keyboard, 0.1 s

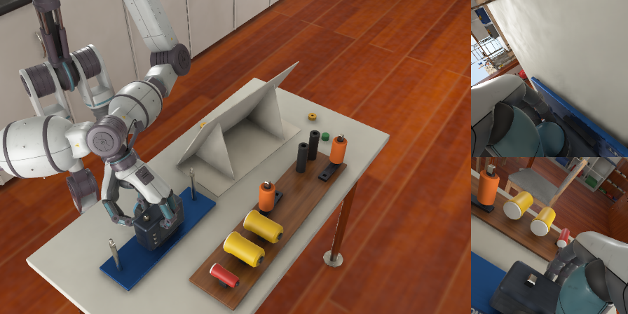R -212 961 778, -6 100 4, 80 7 -60, 53, tips 21 20 153, 33 94 154, 9 94 154. L -260 1006 822, 82 19 -54, 57 -34 75, 51, tips 22 -21 153, 34 -92 155, 9 -93 154. Base. Camera 1080, 0 70 71, 100 0 0

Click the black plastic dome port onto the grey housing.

R> x17 thumb 0 1 0 index 0 -1 0 L> d2 r1 s3 x15
